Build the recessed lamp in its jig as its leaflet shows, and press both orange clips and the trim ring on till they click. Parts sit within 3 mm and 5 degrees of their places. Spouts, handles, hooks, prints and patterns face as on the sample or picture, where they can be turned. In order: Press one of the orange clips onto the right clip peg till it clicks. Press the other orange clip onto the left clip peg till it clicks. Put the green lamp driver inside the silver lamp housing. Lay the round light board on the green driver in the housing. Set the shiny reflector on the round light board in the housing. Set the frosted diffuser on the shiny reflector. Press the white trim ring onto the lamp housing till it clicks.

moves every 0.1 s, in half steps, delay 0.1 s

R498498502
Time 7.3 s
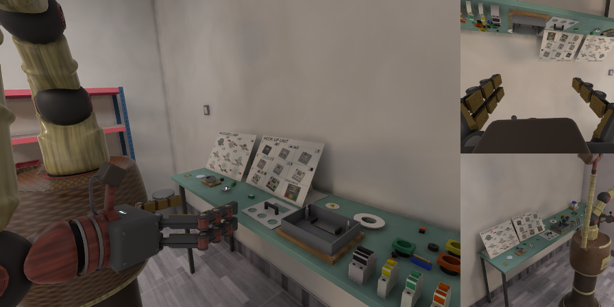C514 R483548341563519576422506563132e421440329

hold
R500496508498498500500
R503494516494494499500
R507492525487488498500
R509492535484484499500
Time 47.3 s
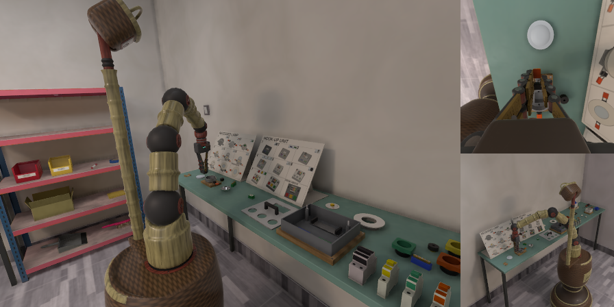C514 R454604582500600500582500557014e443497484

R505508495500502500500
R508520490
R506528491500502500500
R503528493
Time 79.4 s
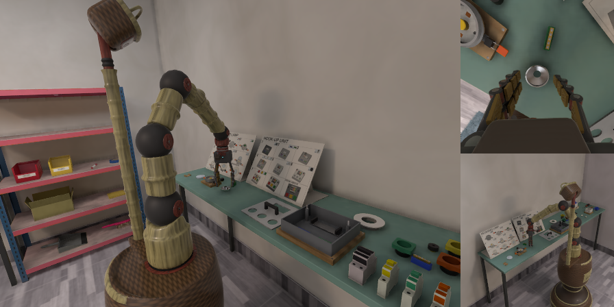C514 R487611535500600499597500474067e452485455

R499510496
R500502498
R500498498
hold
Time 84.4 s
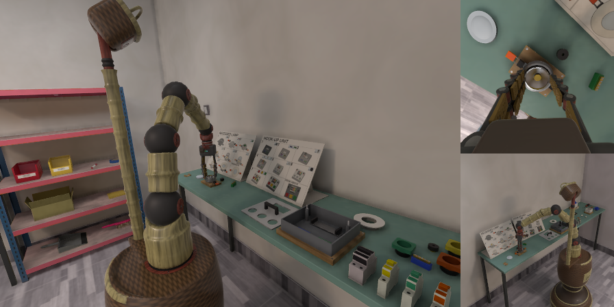C514 R464607569500600500597500474053e447492475

hold
hold
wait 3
R500482498502500500500
R496466501506500499513
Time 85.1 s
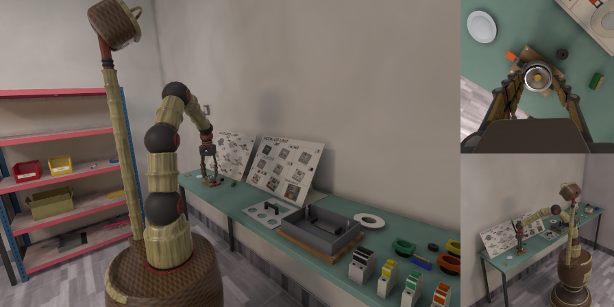C514 R464607569500600500597500474061e446492474

R487452517518500497500
R475450538527500495500
R459458561538500495500
R448474578540500494500
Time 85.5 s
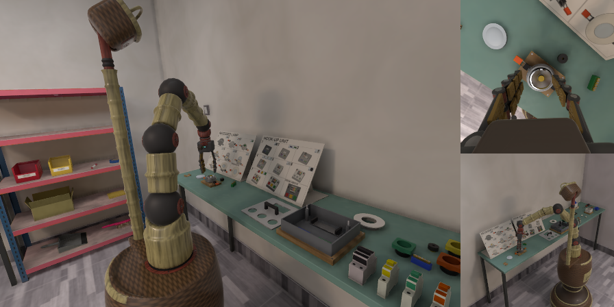C514 R460598574503599514597501474065e443488468

R443490583524498497500
R443500585502498502500
R447516582481500506500
R451532571469500506500
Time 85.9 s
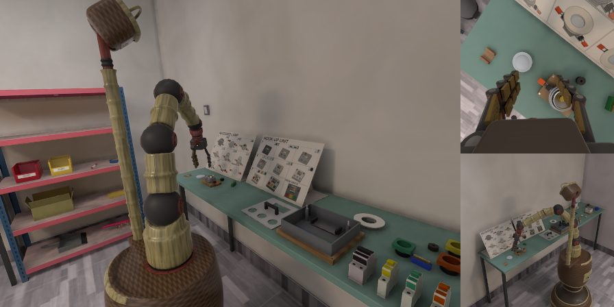C514 R449597591504597525597503475074e440494480

R464538546468500504500
R478540523474500503500
R491528504484500503500
R498516498492500502500
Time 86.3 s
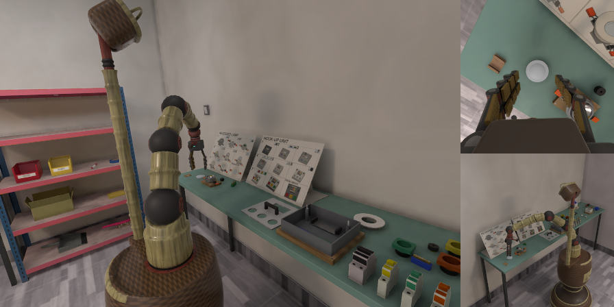C514 R443605601501600503597500474074e439507497

R501504496
Re501524514
R500498498500500500500
hold
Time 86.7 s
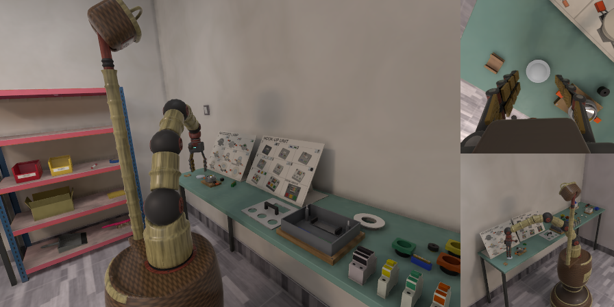C514 R443607601501600501597500474074e439508498

hold
R502512500
R507526503
R507536503
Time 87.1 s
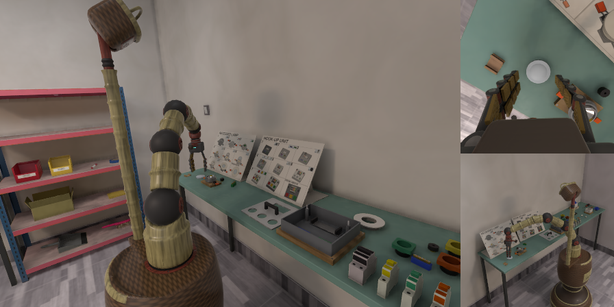C514 R443609601501600501597500474074e439510499

R502532502
R499526496
R499518496500500500483
R499510496
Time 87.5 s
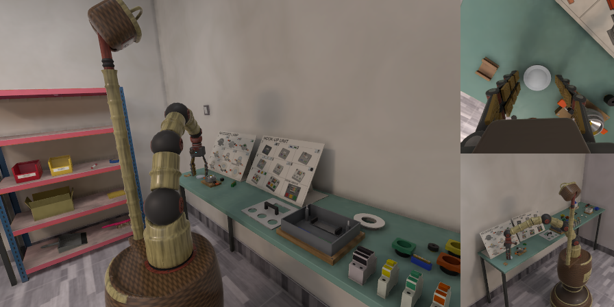C514 R444616602501600501597500474074e439512501

hold
hold
hold
hold
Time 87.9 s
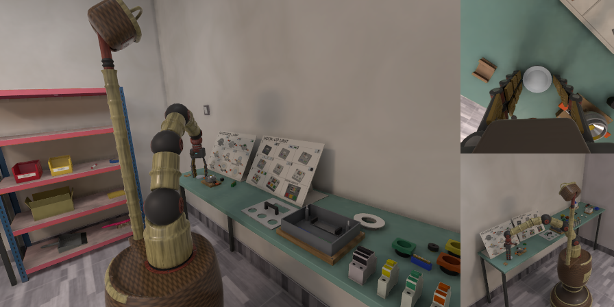C514 R444617602501600501597500474059e439512501

hold
R500480498502500500500
R501460496506500499500
R504432491518500498500
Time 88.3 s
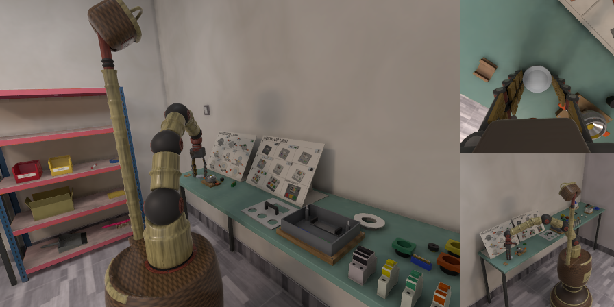C514 R444614602501600502597500474059e439511500

R511414482530500498500
R523408461540498496500
R537422440538498495500
R547450419
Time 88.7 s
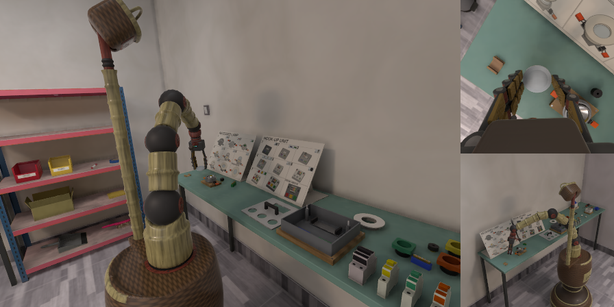C514 R448598595503596526597503475059e440494478

R554474412500502498500
R556496410478502500500
R556506410464500503500
R544516422464500503500
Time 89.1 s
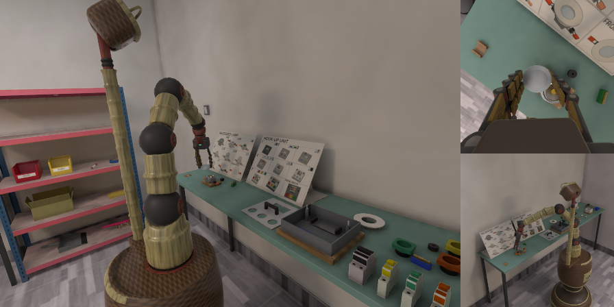C514 R459596577503598517597502475059e443489468

R531522441470500504500
R517522464478500502500
R509518482486500503500
R501510494
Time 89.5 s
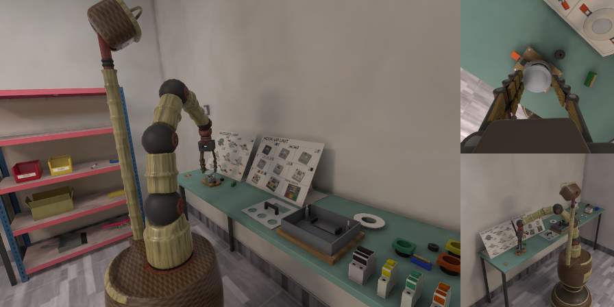C514 R464600569501600503597500475059e446490470

R499502496
hold
hold
hold
R500502498
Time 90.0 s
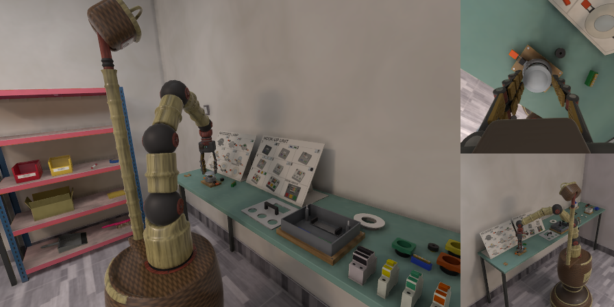C514 R464601568500600501597500474059e446491472

R500506498500500498500
R502508498
R500508498
R500508498
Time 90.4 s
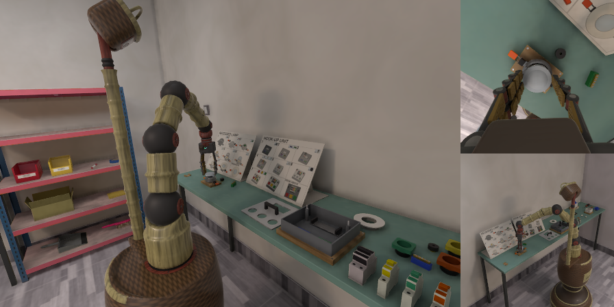C514 R464603569501600501597499474059e446492473

R500508498
R500506498
R499506496
R499508496
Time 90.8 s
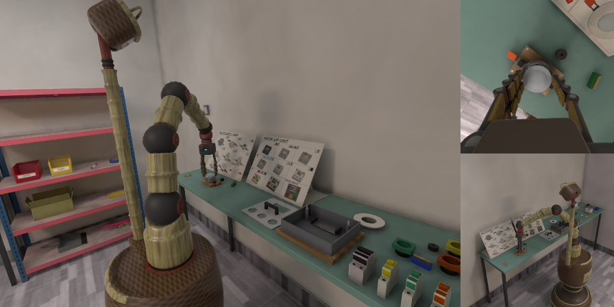C514 R464605569501600501597499474059e446492473

R500506498
R500502498
hold
hold
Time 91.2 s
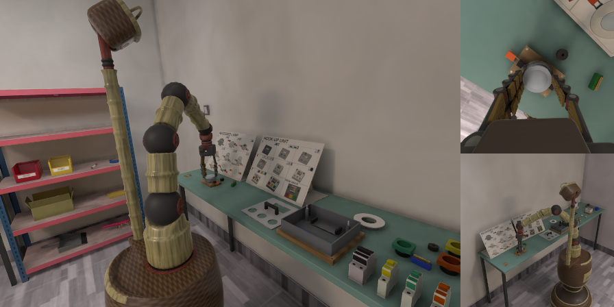C514 R464607569501600501597499474059e446493474

R500498498500500500509
hold
R500496498
hold
hold
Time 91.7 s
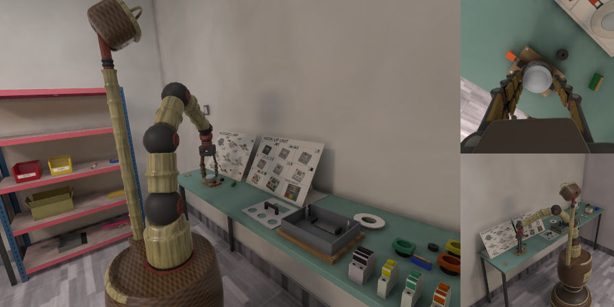C514 R464607569501600501597499474068e446493474

hold
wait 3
R503478495504502499500
R506460491508504498540
R524440477520508496540
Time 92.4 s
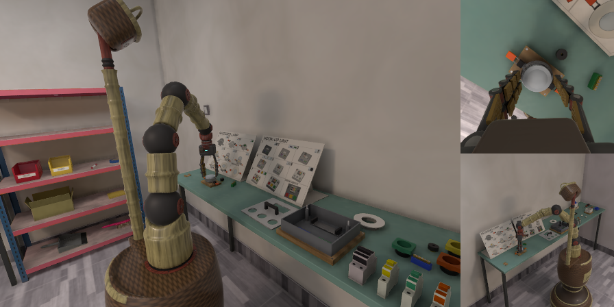C514 R464603568502600503596499473068e446491471

R543438461529512494540
R566442442537516491540
R578456432538518488540
R585468426538520486538
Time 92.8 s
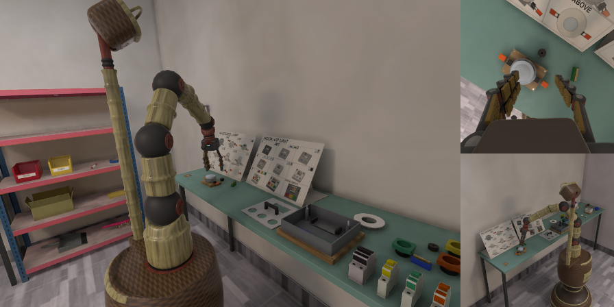C514 R476593558509596526593501463081e445482448

R587476426536520485500e483480395
R587478424529520484500e480486410
R589482423524518485500e481492426
R588486421516520489500e482498442
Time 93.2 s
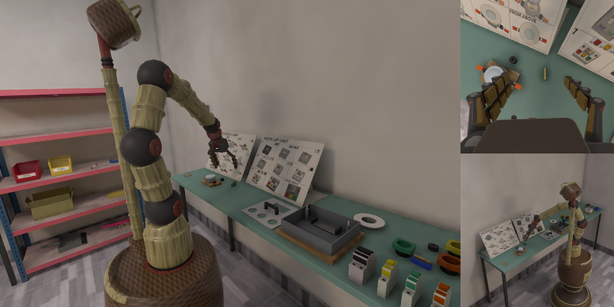C514 R494588543523586545588502452112e440479428

R590488421510520490500e486500458
R590490421503520493500e488500472
R590492421499520494500e493500483
R590494419497522496500e496500491
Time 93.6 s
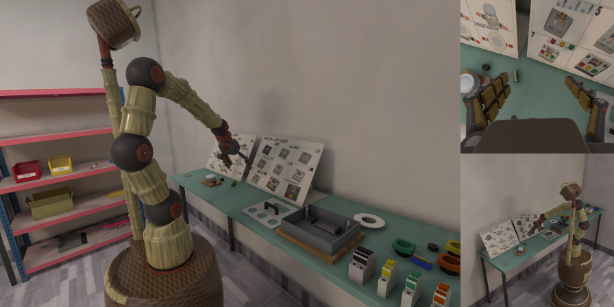C514 R512587527533583545580501440112e437479420

R592492419497522496500e499498496
R592494417497522496500e502500502
R590496419495522497500e507500507
R590498419495522497500e512500510
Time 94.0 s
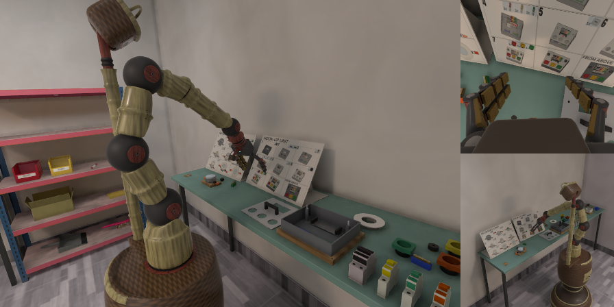C514 R530586511540583539571499429112e437479420

R592498419495522497500e517500513
R592498419497520496500e523500514
R590498419496520499500
R590500417496522499500
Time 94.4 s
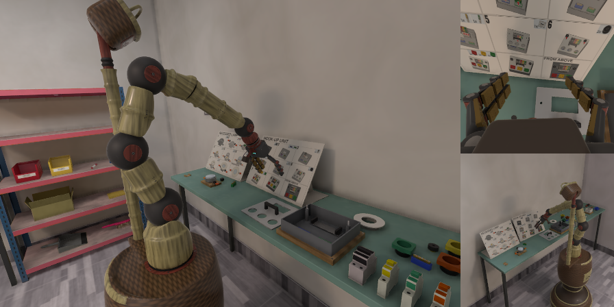C514 R548586495546583532561497420112e440479422

R592500419498522498500
R592500419498522498500
R590502419498520498500
R590504419498520498500
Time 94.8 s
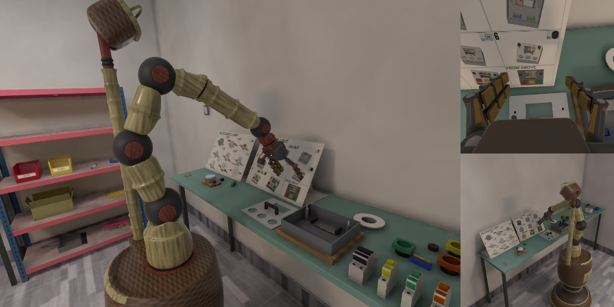C514 R566586479550583525549497413112e447480425

R590504419498520498500
R590504419498520500500
R590508419498520500500
R590510419500520500500
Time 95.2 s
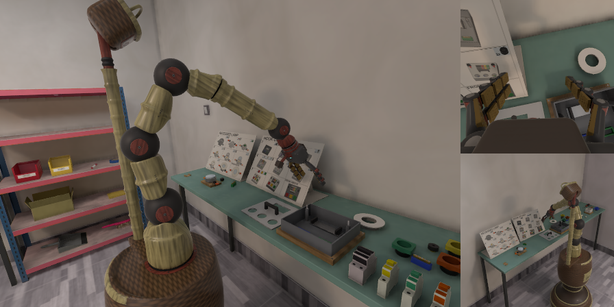C514 R585588463553583517537496407112e459481426

R588512419500520500500
R588514421500520500500
R586520422500520500500
R587526424500520502500
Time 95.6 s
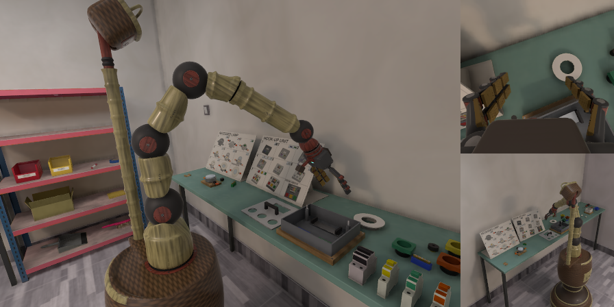C514 R602591447554584511524498403112e473485425

R583532426500518502500
R573542435502518502500
R557548448502516500500
R535544469502512500500
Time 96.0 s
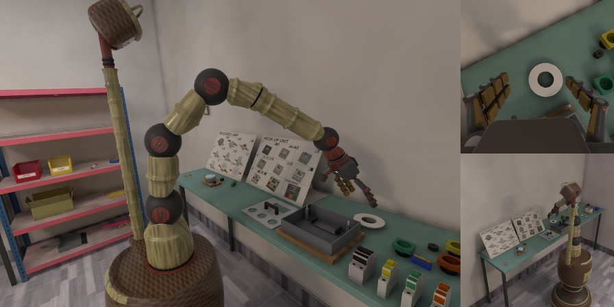C514 R617600433553585506512500401112e488492423

R517536484502508500500
R505520495
R500508500
hold
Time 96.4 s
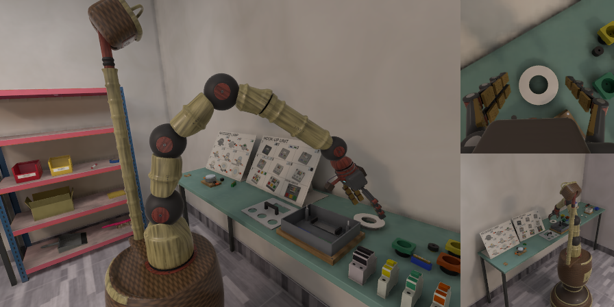C514 R620605431553585505508501400112e492494423

hold
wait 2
R496496503
hold
hold
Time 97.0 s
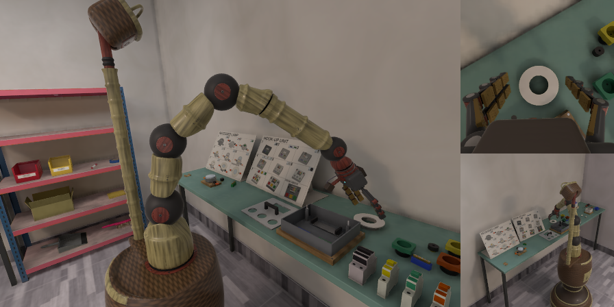C514 R620605432553585505508501400112e492494423

hold
R497510496
R496524493
R495532495
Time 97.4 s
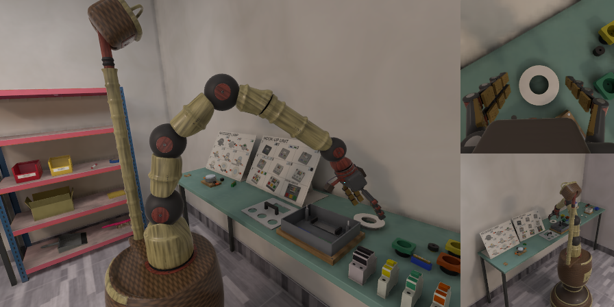C514 R620608431553585505508501400112e493495423

R498526498
R496522501
R496520499
R496518499
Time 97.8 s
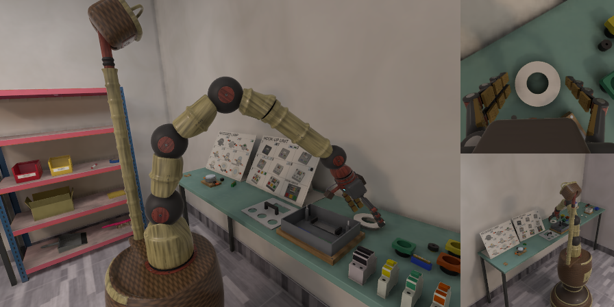C514 R620613431553585505508501400112e495497423

R498516500500500500466
R498510500
R498504500
hold
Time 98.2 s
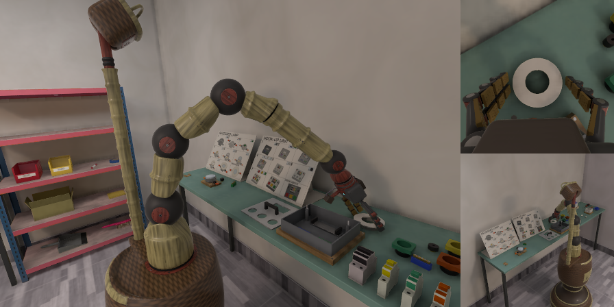C514 R620616431553585505508501400112e496498423

hold
hold
hold
hold
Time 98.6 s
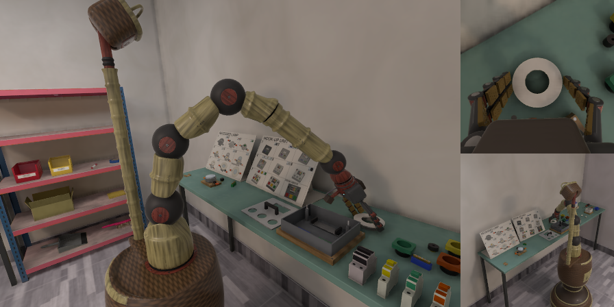C514 R620617431553585505508501400097e496498423

hold
hold
hold
R496476501
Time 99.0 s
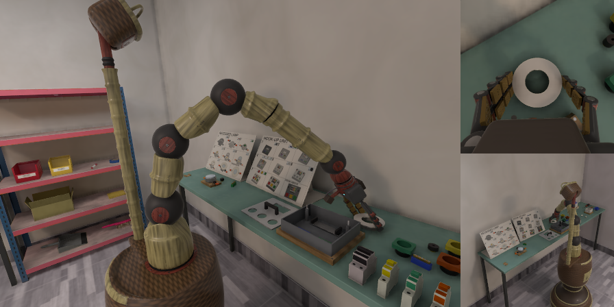C514 R620616431553585505508501400096e496498423

R495456503498496498500
R486428511496492499500
R472418522496488499500
R454414538495486497500
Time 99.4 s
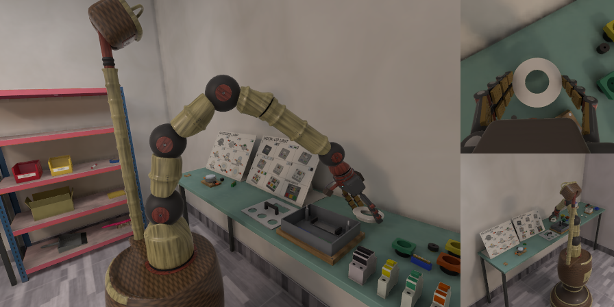C514 R617605433554584506513498401095e489493423

R439422551495484497500
R428436561496482499500
R422446568498482498500
R418460571498482500500
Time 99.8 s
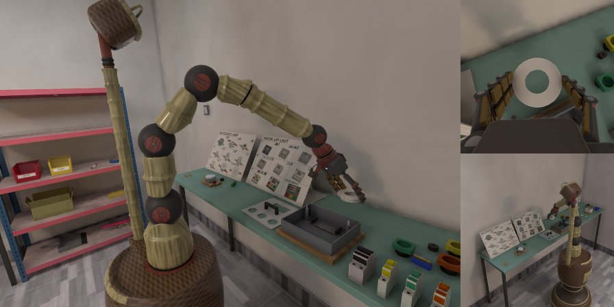C514 R604591445555583509525495403095e474485425

R415466574498482500500
R413472574498480500500
R413476574500480500500
R411480575500482502500
